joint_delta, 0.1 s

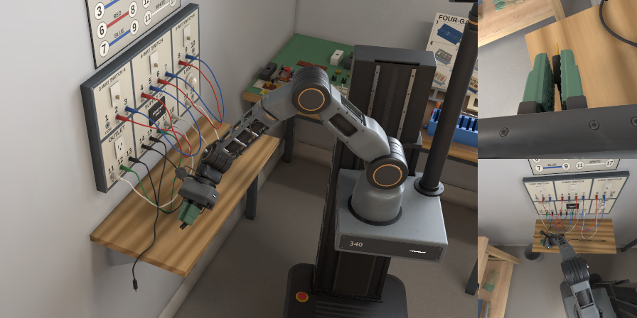R joints 85 39 102 -94 -48 -125, 242 -523 84, 76 -32 -56, -44 -89 -9, 11. Torso joints 466. Base. Camera 1388 -237 1213, -78 -10 -62, -15 99 3

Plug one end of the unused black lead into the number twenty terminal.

R541423590533530499489 B500500500
